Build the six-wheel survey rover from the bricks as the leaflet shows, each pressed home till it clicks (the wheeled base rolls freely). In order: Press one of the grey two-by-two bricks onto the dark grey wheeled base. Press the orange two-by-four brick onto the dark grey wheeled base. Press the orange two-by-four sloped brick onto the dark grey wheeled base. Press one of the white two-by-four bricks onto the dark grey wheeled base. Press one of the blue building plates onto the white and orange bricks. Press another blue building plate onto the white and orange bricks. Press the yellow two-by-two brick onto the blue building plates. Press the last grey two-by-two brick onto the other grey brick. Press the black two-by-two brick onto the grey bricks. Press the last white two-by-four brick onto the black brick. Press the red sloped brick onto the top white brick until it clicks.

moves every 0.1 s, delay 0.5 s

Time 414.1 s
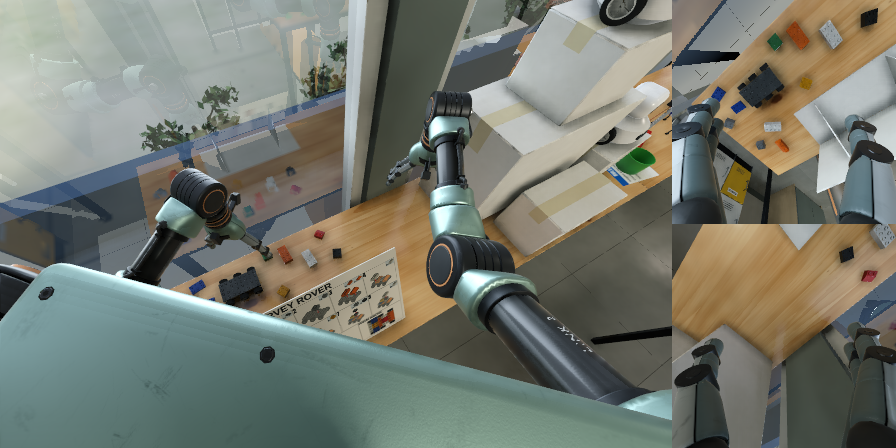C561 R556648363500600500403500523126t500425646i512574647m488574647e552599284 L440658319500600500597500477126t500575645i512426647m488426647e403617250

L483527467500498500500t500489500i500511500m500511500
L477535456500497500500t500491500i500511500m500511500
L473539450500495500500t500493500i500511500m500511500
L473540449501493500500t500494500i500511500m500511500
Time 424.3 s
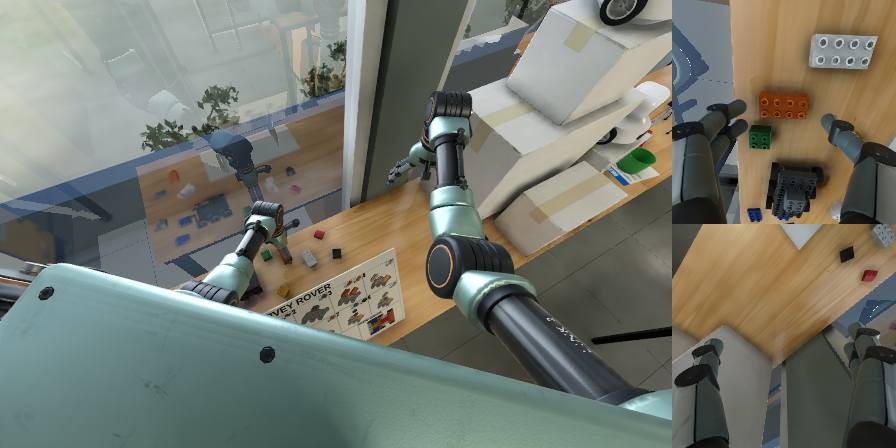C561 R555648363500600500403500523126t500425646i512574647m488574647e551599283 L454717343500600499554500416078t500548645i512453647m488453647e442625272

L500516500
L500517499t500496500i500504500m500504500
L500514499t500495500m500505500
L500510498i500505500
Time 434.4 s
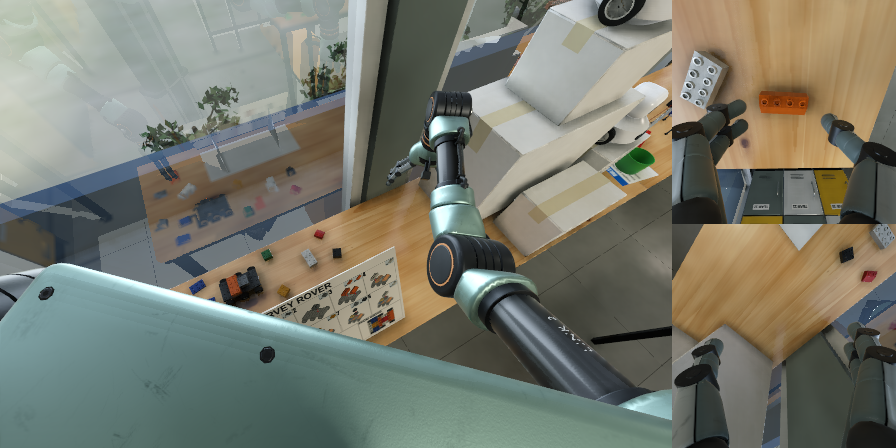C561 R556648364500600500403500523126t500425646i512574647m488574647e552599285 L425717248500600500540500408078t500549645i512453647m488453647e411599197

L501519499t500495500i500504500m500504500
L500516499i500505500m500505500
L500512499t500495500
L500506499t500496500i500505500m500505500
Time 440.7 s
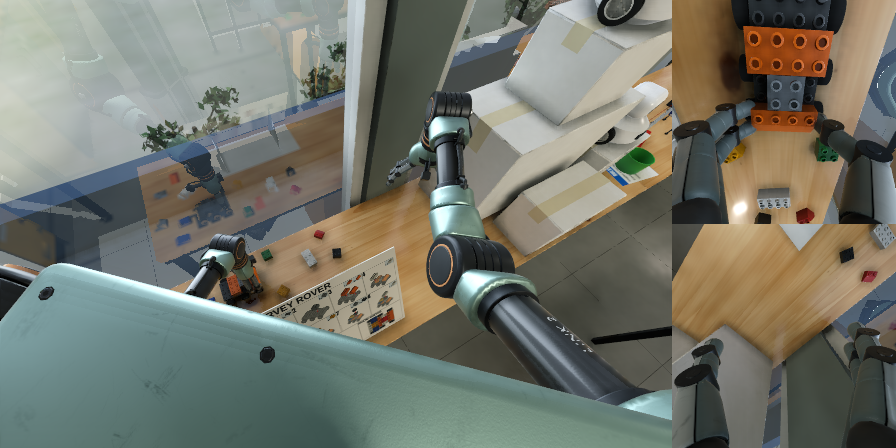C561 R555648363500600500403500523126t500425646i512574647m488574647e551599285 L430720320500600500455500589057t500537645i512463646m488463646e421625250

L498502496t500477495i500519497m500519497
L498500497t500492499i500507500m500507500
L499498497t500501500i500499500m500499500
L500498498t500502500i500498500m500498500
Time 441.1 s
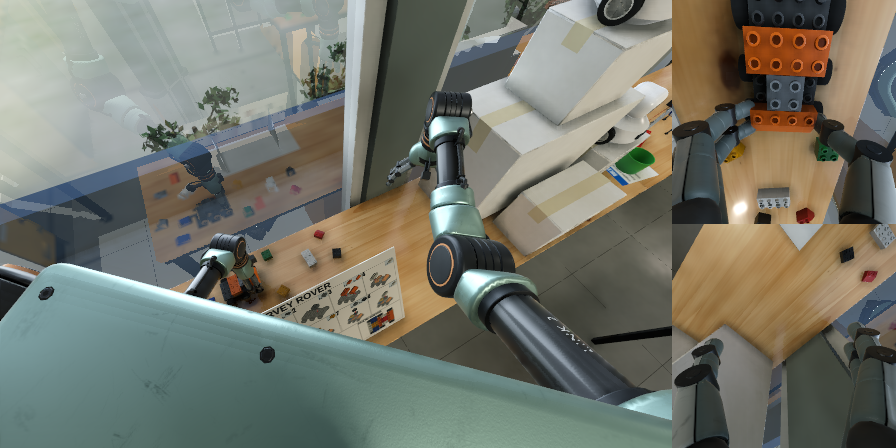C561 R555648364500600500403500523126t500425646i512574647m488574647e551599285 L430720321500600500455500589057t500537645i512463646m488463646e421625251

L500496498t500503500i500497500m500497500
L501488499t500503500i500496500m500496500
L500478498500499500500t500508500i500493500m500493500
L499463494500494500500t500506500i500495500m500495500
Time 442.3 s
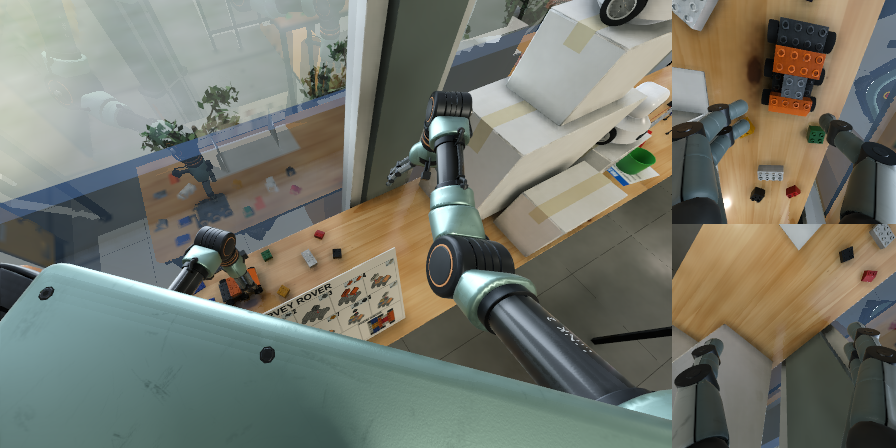C561 R556648363500600500403500523126t500425646i512574647m488574647e551599284 L429703316500600500445500583074t500546645i512455646m488455646e411620239

L492529458500473499500
L496529476500480499500
L499522490500487500500
L501512499
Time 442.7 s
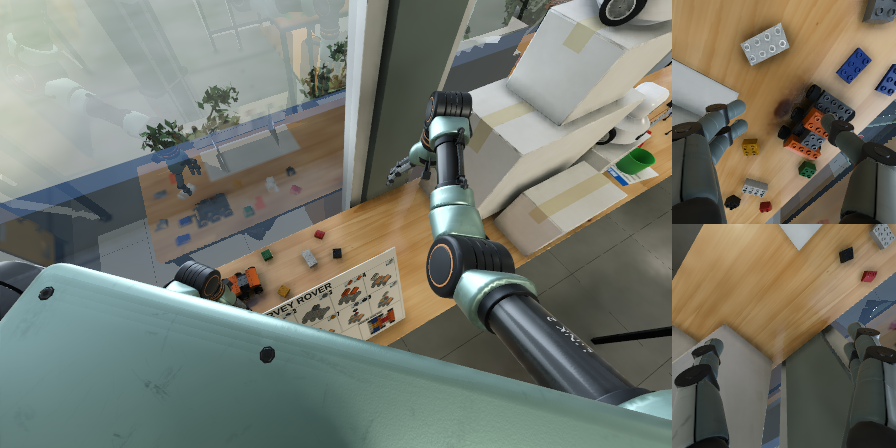C561 R556648363500600500403500523126t500425646i512574647m488574647e552599284 L424704291500600500414500552078t500548645i512453646m488453646e402611223

L501503500500498500500
L500499499
hold
L500500499
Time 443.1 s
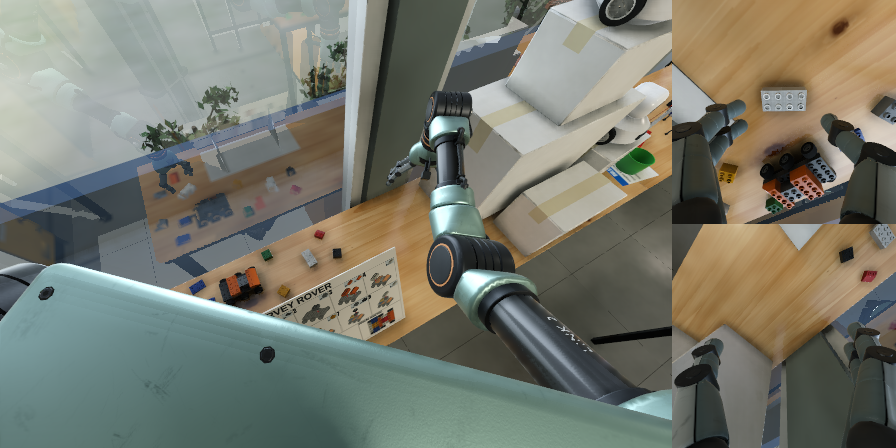C561 R556648363500600500403500523126t500425646i512574647m488574647e552599285 L421714274500600500402500518078t500548645i512453646m488453646e403607214

L500505500
L501511500500501501500
L501516499
L501518499500501500500t500495500i500505500m500504500
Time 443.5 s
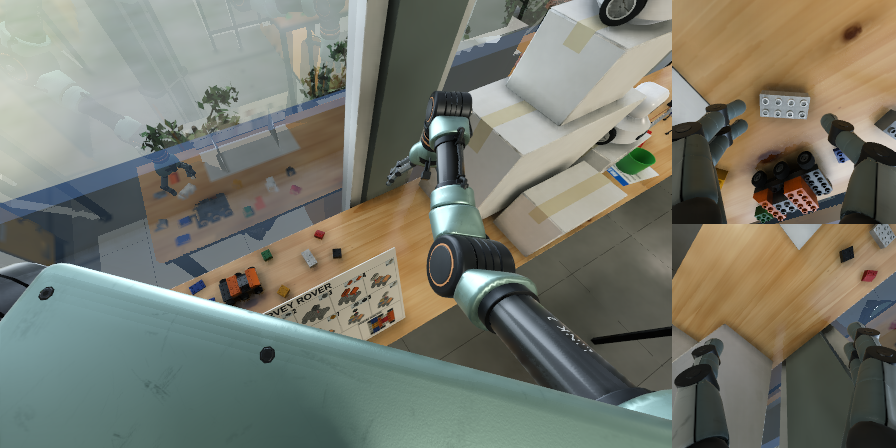C561 R556648363500600500403500523126t500425646i512574647m488574647e552599284 L421717274500600500401500512078t500548645i512453646m488453646e405608214

L500515499t500494500m500505500
L501510499i500505500m500505500
L501505499t500495500i500505500m500505500
Lt500495500i500505500m500505500
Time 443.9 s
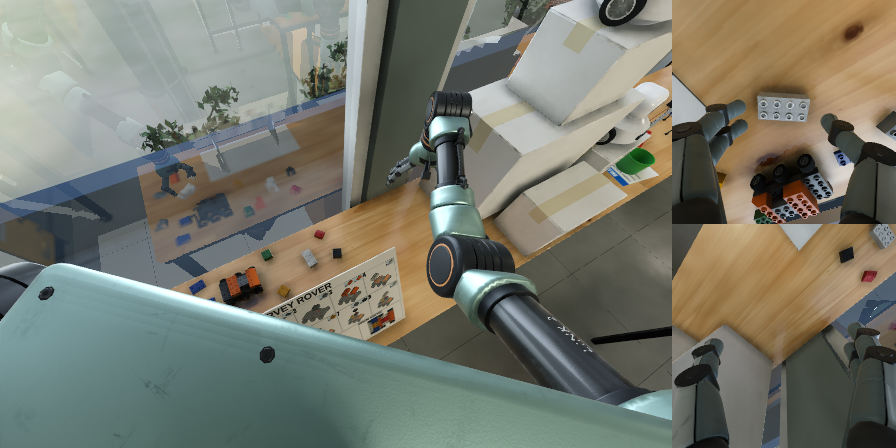C561 R556648363500600500403500523126t500425646i512574647m488574647e552599284 L421719274500600500401500513078t500548645i512453646m488453646e407610215

Li500505500m500505500
Lt500495500i500505500m500505500
Lt500500501i500505500m500505500
L500499499t500495500i500504500m500504500
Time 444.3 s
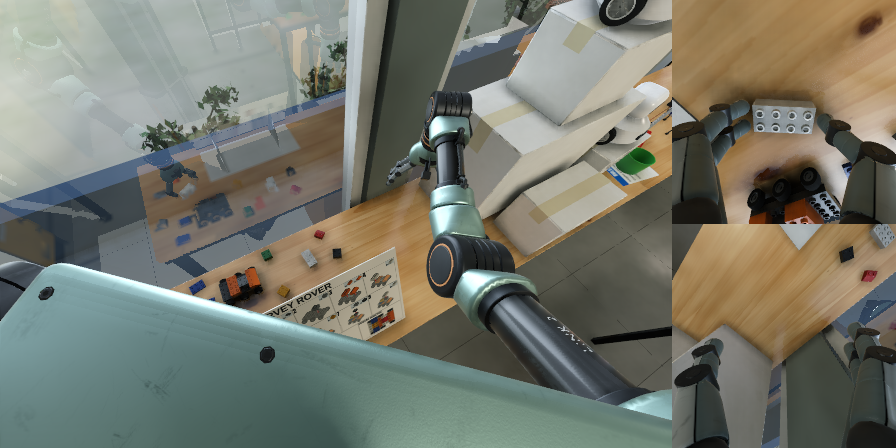C561 R556648363500600500403500523126t500425646i512574647m488574647e552599284 L421726274500600500401500514069t500543645i512457646m488457646e410613217

Lt500483497i500512498m500512498
Lt500471492i500519496m500519496
L500498499t500469491i500522495m500522495
L500494499t500468491i500524495m500524495
L501488499500499500500t500469491i500525495
L500479500500491500500
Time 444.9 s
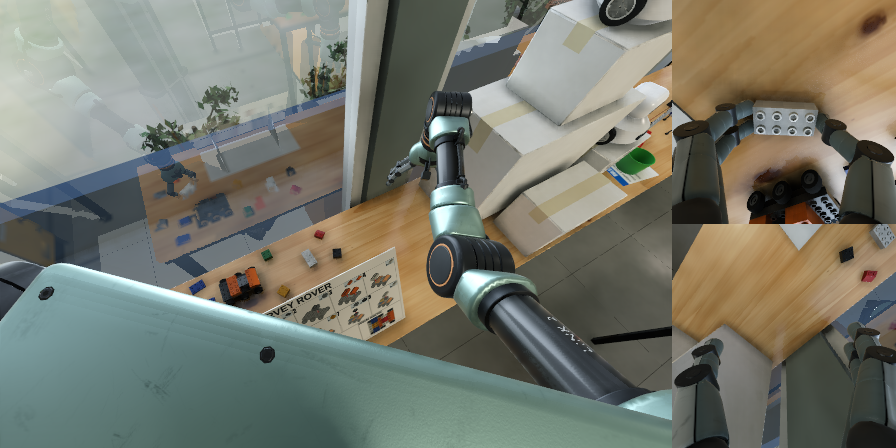C561 R556648363500600500403500523126t500425646i512574647m488574647e552599284 L421727274500600500401500514061t500540646i512462647m488462647e411613217

L499473502500481500500
L497471508500469500500
L496475514500461500500
L493480520500457500500
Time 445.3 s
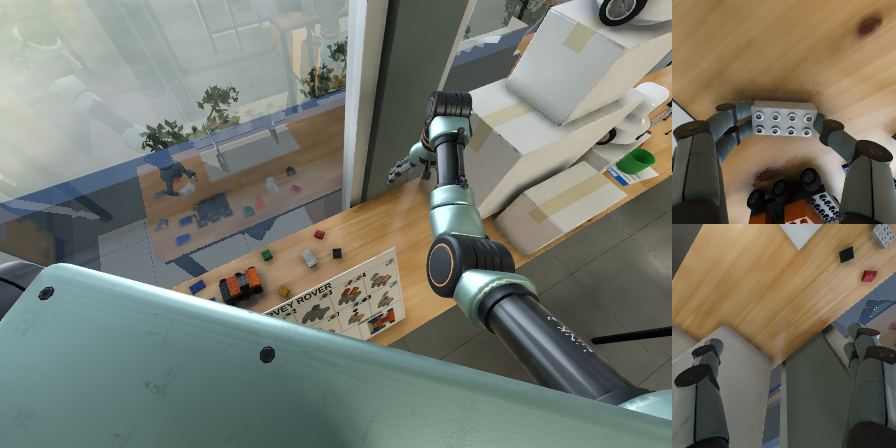C561 R556648363500600500403500523126t500425646i512574647m488574647e552599284 L421725274500600500401500514057t500537645i512463646m488463646e410613217

L492486525500455500500
L491491527500455500500
L491494528501456500500
L490495528501455500500
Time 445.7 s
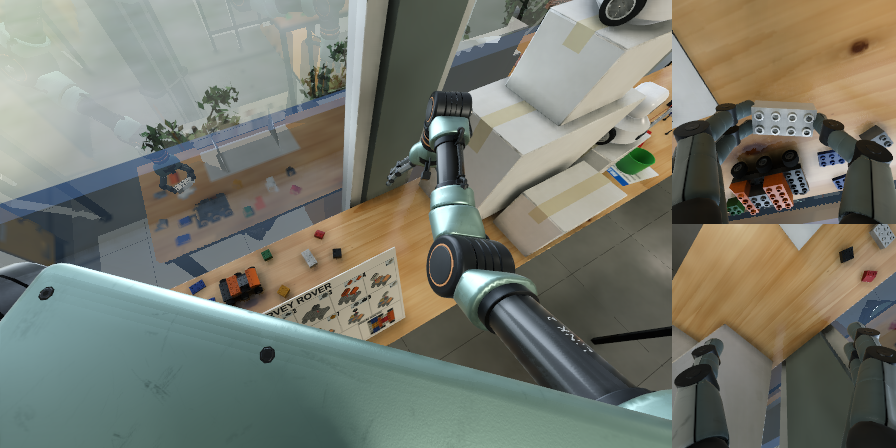C561 R556648363500600500403500523126t500425646i512574647m488574647e552599284 L420716276500600500401500489057t500537645i512463646m488463646e404609215

L490496527500456500500
L490497528500455500500
L491498529501455500500
L491499529501455501500
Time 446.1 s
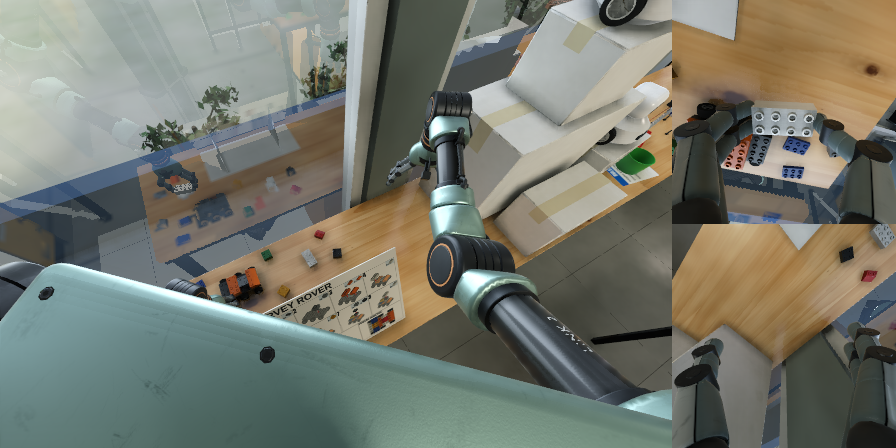C561 R556648363500600500403500523126t500425646i512574647m488574647e552599284 L416710287500600500431500427057t500537645i512463646m488463646e398607222

L491500527500457501500
L494503518500466500500
L498506507501478500500
L500505500501490500500
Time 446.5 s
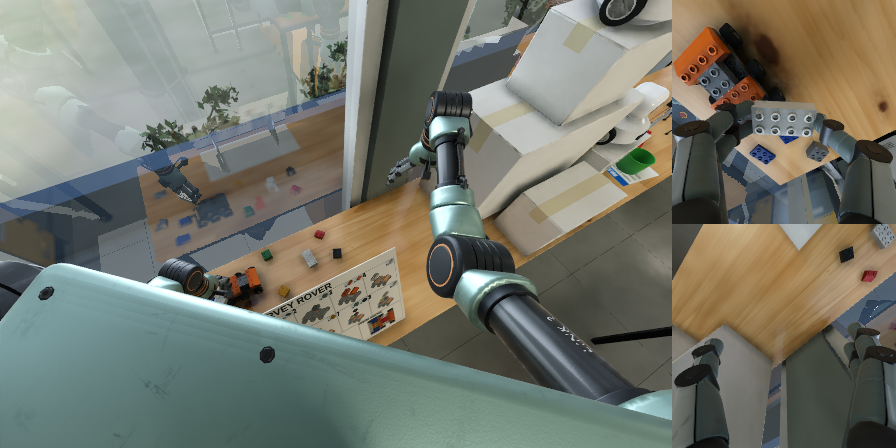C561 R556648363500600500403500523126t500425646i512574647m488574647e552599284 L412709297500600500479500402057t500537645i512463646m488463646e396609231

hold
hold
hold
L501501499
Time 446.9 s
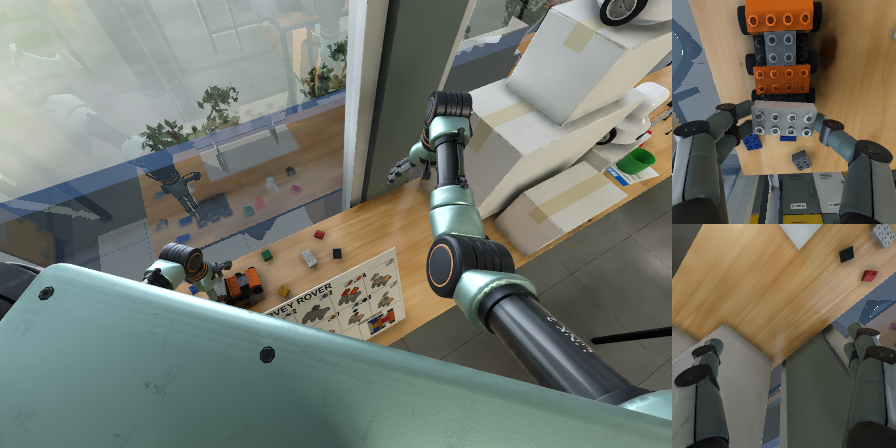C561 R556648363500600500403500523126t500425646i512574647m488574647e552599284 L409710308500600500537500407057t500537645i512463646m488463646e398612239

L502504499
L502507499
L502509498
L502509499
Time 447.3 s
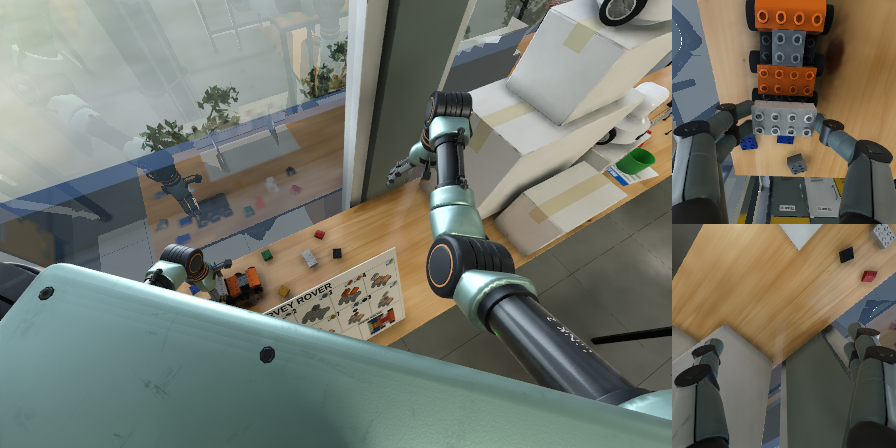C561 R556648363500600500403500523126t500425646i512574647m488574647e552599284 L408711308500600501545501411057t500537645i512463646m488463646e398613239

L502508500
L501505500
L501502499
L501502499
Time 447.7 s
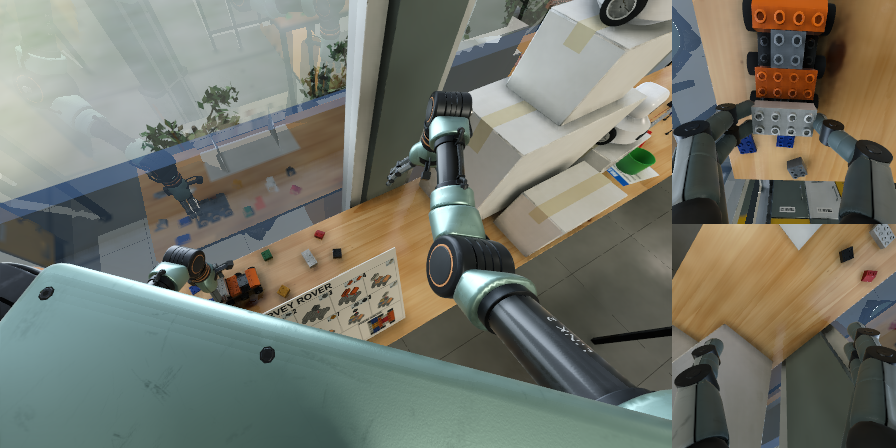C561 R556648363500600500403500523126t500425646i512574647m488574647e552599284 L409714308500600501545501411057t500537645i512463646m488463646e400614239

L501503499
L501506499
L501508499
L500510498
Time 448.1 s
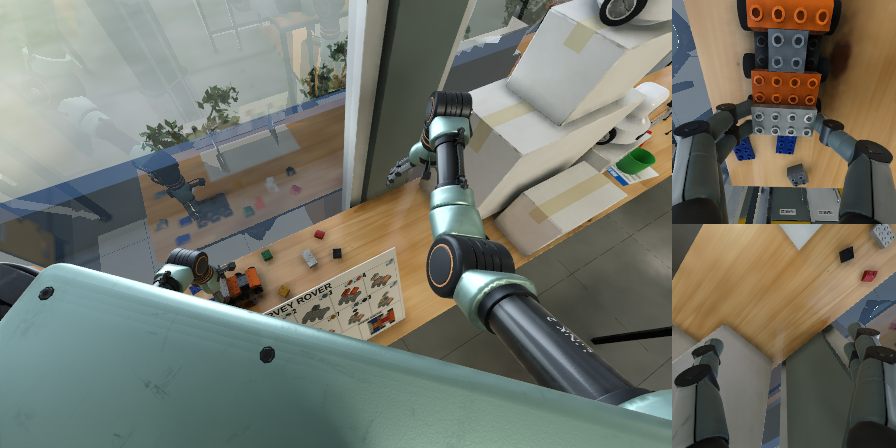C561 R556648363500600500403500523126t500425646i512574647m488574647e552599284 L409717309500600501545501411057t500537645i512463646m488463646e403616240

L499513498
hold
hold
L497510497
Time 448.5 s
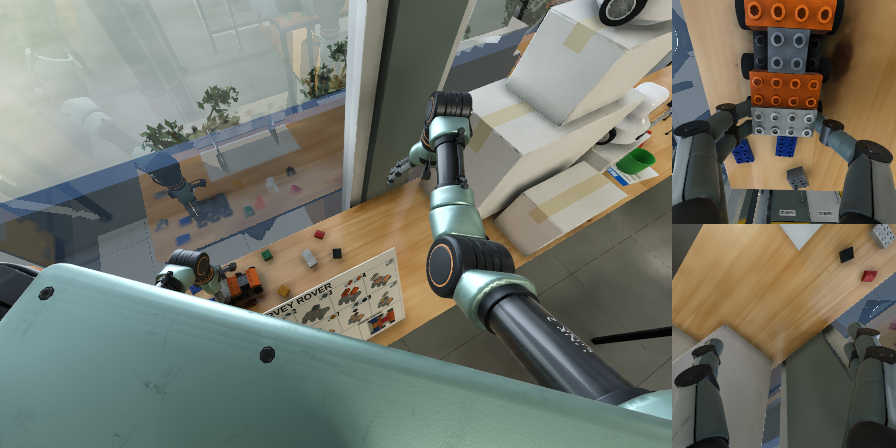C561 R556648363500600500403500523126t500425646i512574647m488574647e552599284 L409718309500600501545501411057t500537645i512463646m488463646e404617241

hold
hold
L497506497
L497502497t500477495i500518497m500518497
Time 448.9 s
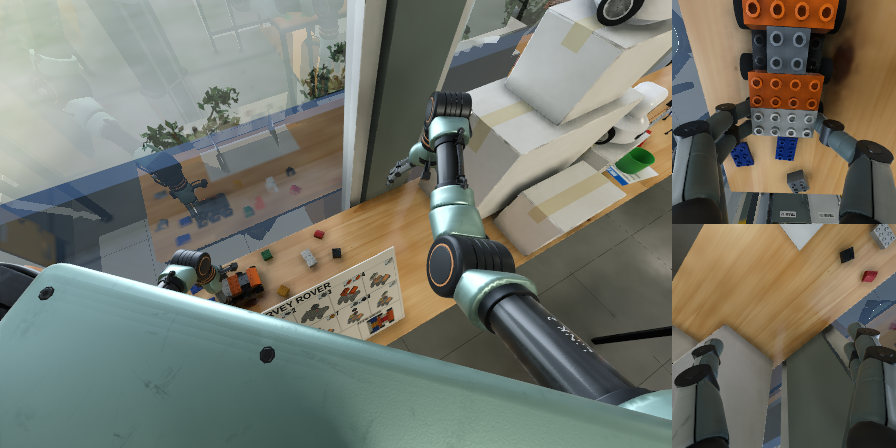C561 R555648364500600500403500523126t500425646i512574647m488574647e551599285 L409719310500600502545502411057t500537645i512463646m488463646e404618243

L498500497t500492499i500506500m500506500
L499498498t500501500i500499500m500499500
Lt500502500i500498500m500498500
L500496498t500503500i500497500m500497500
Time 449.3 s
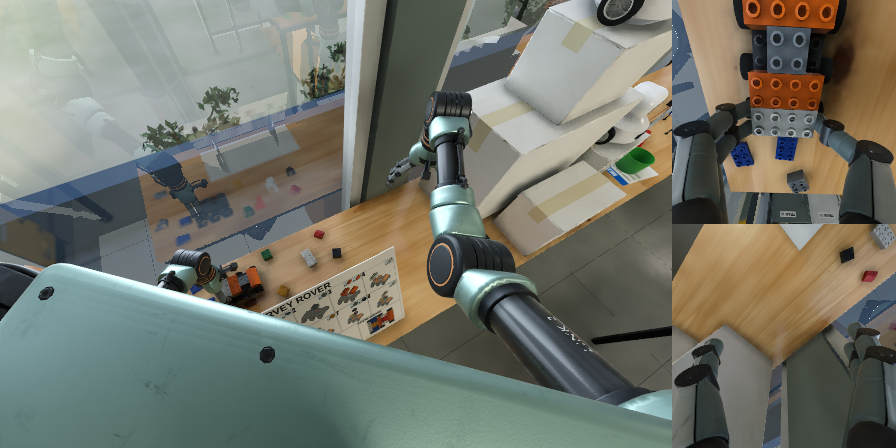C561 R555648364500600500403500523126t500425646i512574647m488574647e551599285 L409719310500600501545501411057t500537645i512463646m488463646e404618243

L501489499t500503500i500496500m500496500
L501481499499500500500t500508500i500493500m500493500
L501478499t500506500m500495500
L500480499i500496500
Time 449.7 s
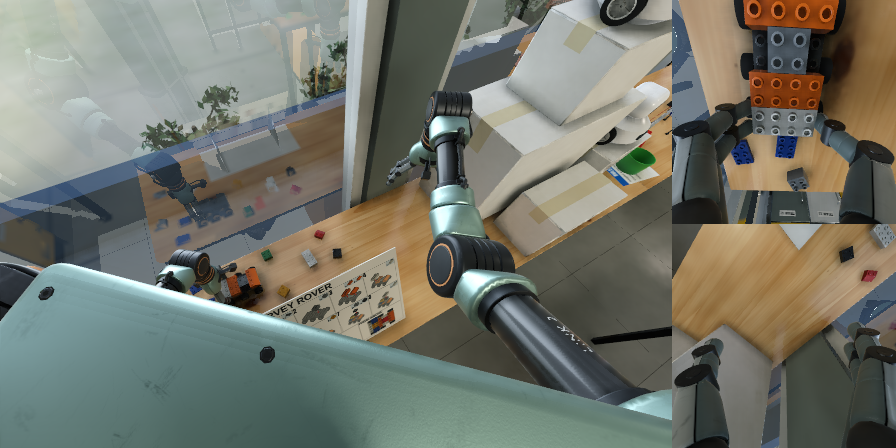C561 R556648363500600500403500523126t500425646i512574647m488574647e552599284 L409719308500600501545501411060t500539645i512461647m488461647e404617241

L500487499i500499500
Lm500499500
hold
hold
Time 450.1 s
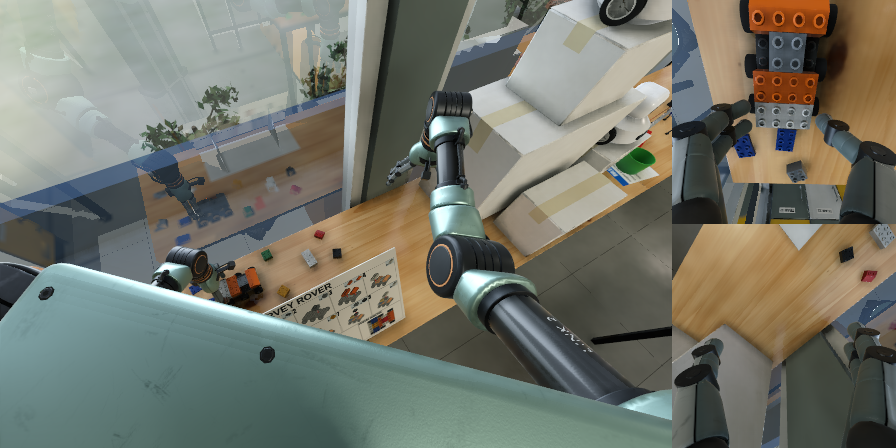C561 R556648363500600500403500523126t500425646i512574647m488574647e551599284 L409714308500600500545500411071t500544645i512456647m488456647e402615240

Lt500502501i500498500m500498500
Lt500509503i500492502m500491502
Lt500519503i500482502m500482502
Lt500522501i500480501m500480501
Lt500520498i500481499m500481499
Li500488498m500488498
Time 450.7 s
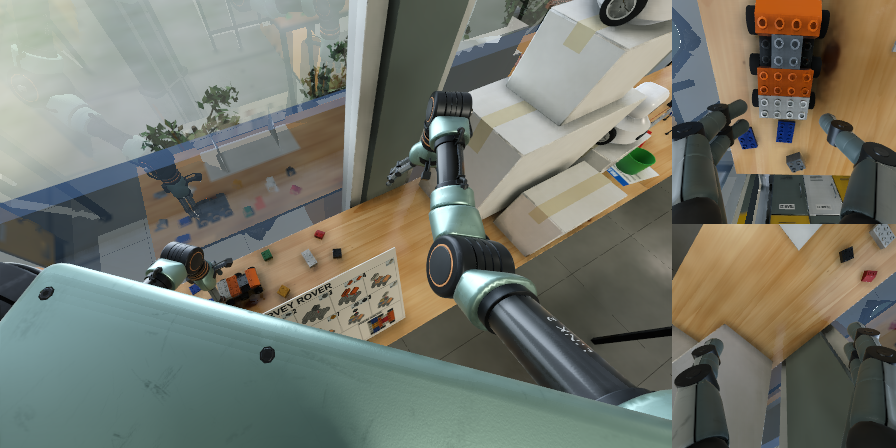C561 R556648363500600500403500523126t500425646i512574647m488574647e552599284 L409710308500600500545500411075t500547645i512454647m488454647e398613239

hold
hold
hold
L498500498t500492500i500508500m500508500
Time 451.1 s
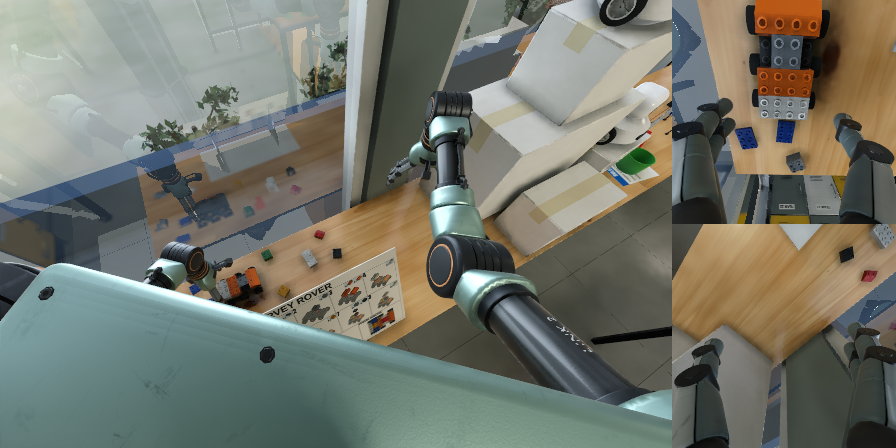C561 R556648363500600500403500523126t500425646i512574647m488574647e552599284 L409710308500600500545500411114t500567648i512436648m488435648e398613239

L495501496t500488500i500512500m500512500
L491503493t500489500m500511500
L488505491t500491499i500510499m500510499
L486506490t500493499i500510499m500510499
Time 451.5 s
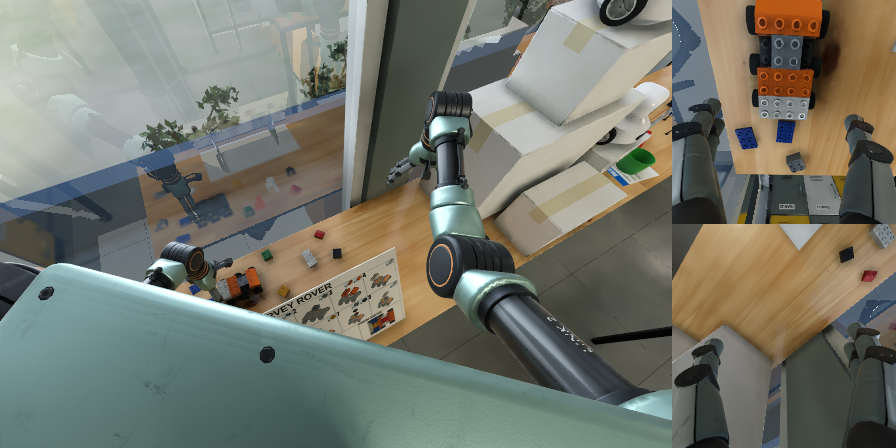C561 R556648363500600500403500523126t500425646i512574647m488574647e552599284 L409710308500600500545500411126t500575646i512427647m488427647e398613239

L485506490500501500500t500494500i500511500m500511500
L486505491t500494500i500512500m500512500
L486505491500502500500t500493500i500513496m500513496
L487506490t500492500i500512493m500512493
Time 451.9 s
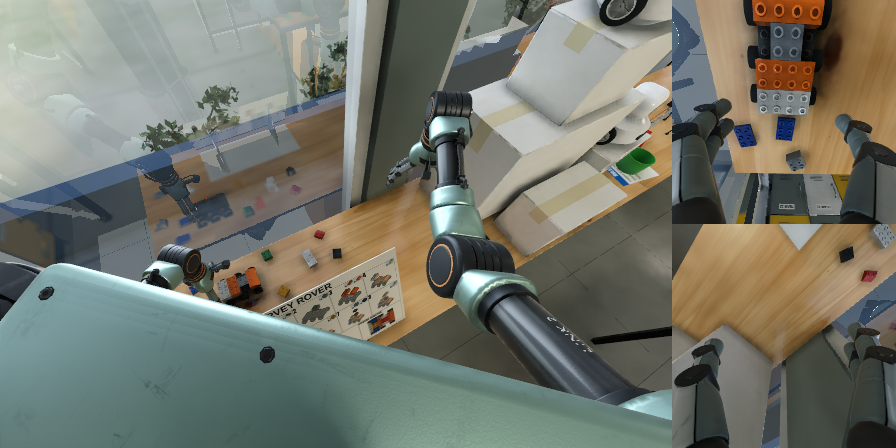C561 R556648363500600500403500523126t500425646i512574647m488574647e552599284 L407710307500600500545500411110t500565646i512438647m488437647e397612239

L487507490500502500500t500492500i500513486m500513486
L488508491500502500500t500491498i500511487m500511487
L489509492501503500500t500491494i500504493m500504493
L494508495t500491491i500503496m500503496
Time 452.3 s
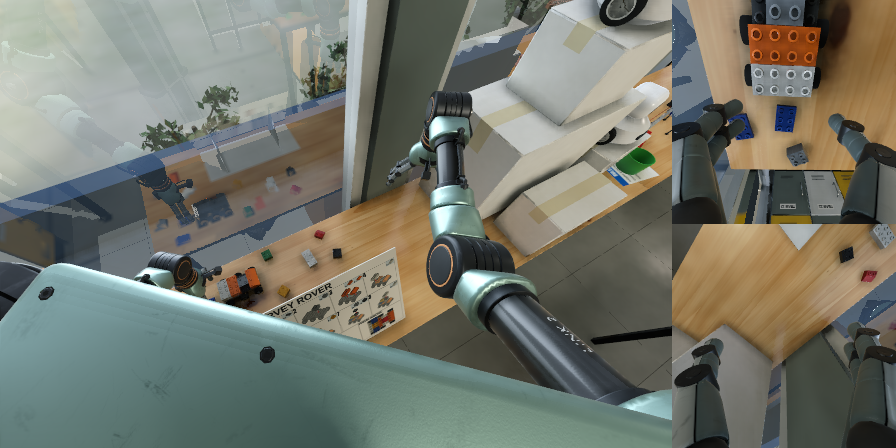C561 R556648363500600500403500523126t500425646i512574647m488574647e552599284 L401714303500600500544500410087t500556646i512452647m488451647e395610238

L498506497500501501500t500490488
Lt500489492i500501499m500501499
Lt500490499i500507498m500507498
L501499499t500501501i500501500m500501500
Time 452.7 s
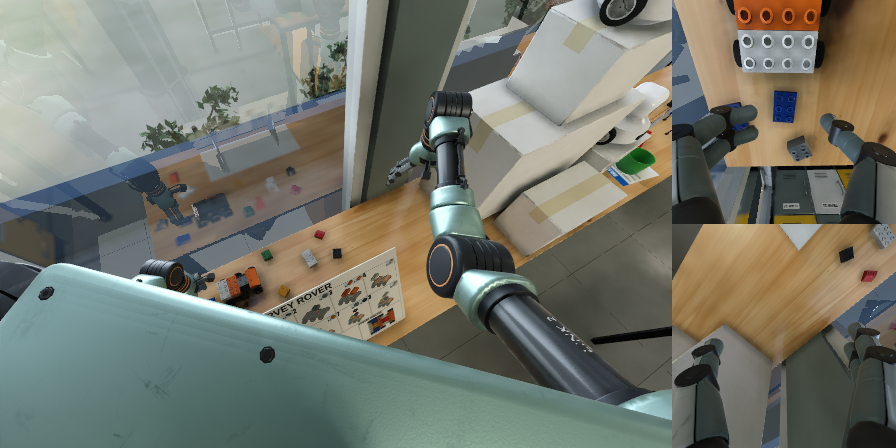C561 R556648363500600500403500523126t500425646i512574647m488574647e552599284 L395717300500600500541499409060t500546645i512468633m488468633e393609238

Lt500501496
L501500499t500501495
L501505499t500497498i500503499m500503499
L501511499500501500500t500501500i500499500m500499500
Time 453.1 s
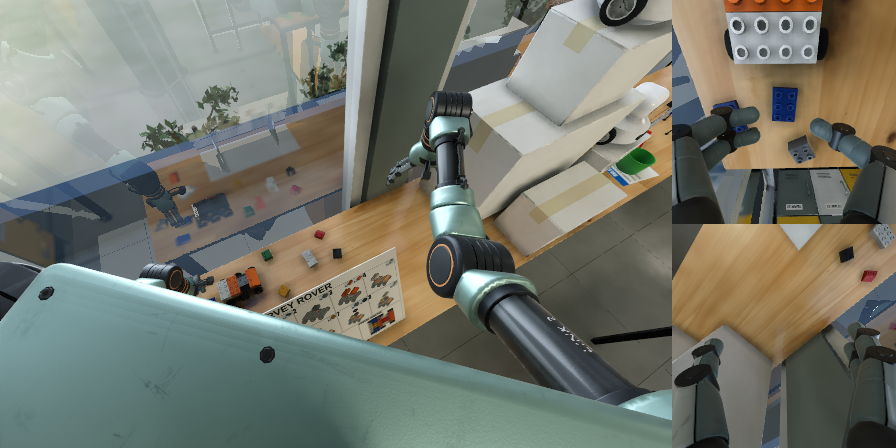C561 R556648363500600500403500523126t500425646i512574647m488574647e552599284 L394720299500600500540500408046t500533633i512469631m488469631e395610238

L500514499t500500499
L500514499
L500513499
L501511499t500498499i500504500m500504500
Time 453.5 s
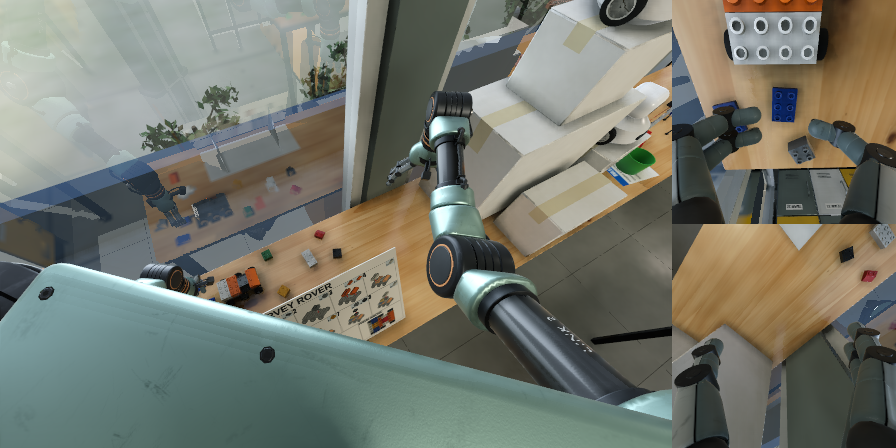C561 R556648363500600500403500523126t500425646i512574647m488574647e552599284 L394720299500600500540500408044t500532630i512471631m488471631e395610238

L501509499t500494500i500505500m500505500
L501506499t500494500
L501502499t500495500i500505500m500505500
Lt500497500i500505500m500505500
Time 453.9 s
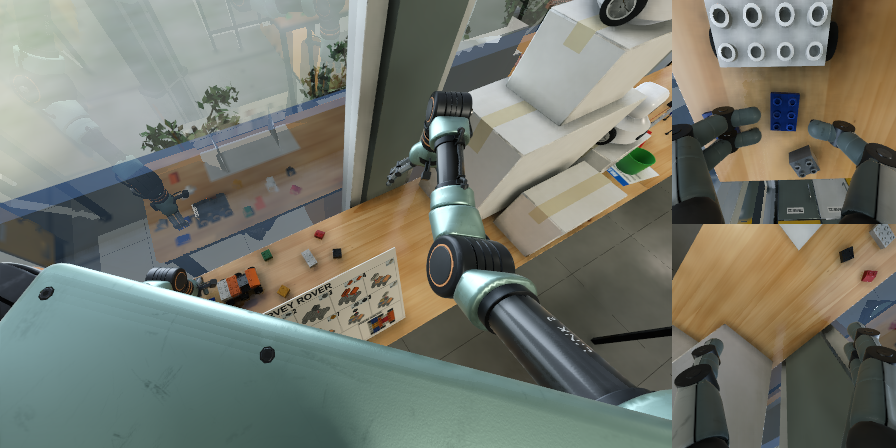C561 R556648363500600500403500523126t500425646i512574647m488574647e552599284 L394726299500600500539500408044t500532630i512471630m488471630e399613240

Lt500498500i500505500m500505500
Lt500498500i500505500m500505500
Lt500497500i500505500m500505500
Lt500496500i500505500m500505500
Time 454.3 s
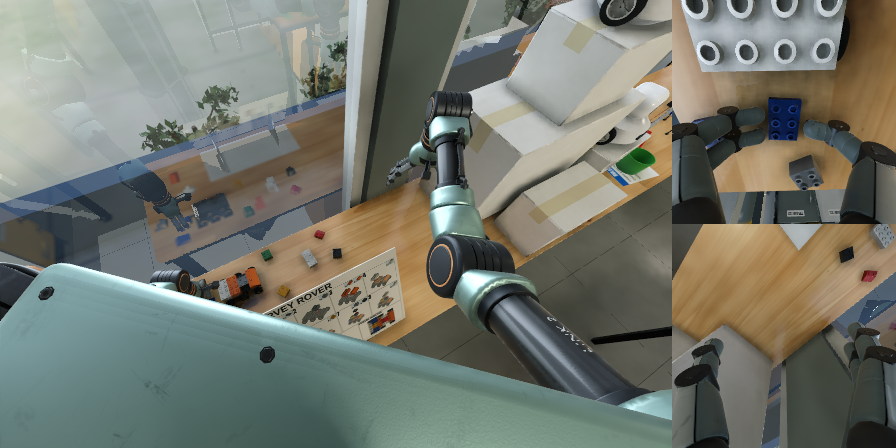C561 R556648363500600500403500523126t500425646i512574647m488574647e552599284 L394730299500600500539500408035t500527629i512475630m488474630e402615242

Lt500496500i500505500m500505500
Lt500496500i500505500m500505500
Lt500496500i500505500m500505500
Lt500497498i500502499m500502499
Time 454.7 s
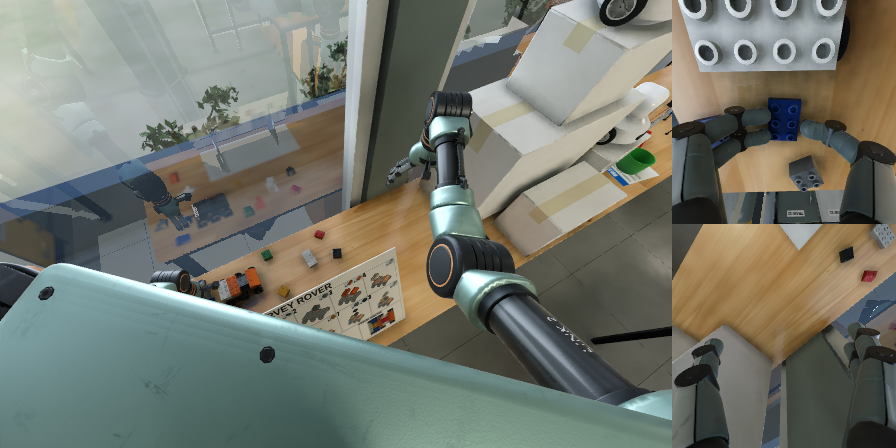C561 R556648363500600500403500523126t500425646i512574647m488574647e552599284 L394730299500600500539500408026t500524630i512481630m488480630e402616242

Lt500494496i500504497m500504497
Lt500491494i500507495m500507495
Li500507496m500507496
L501494499t500490495i500509496m500509496
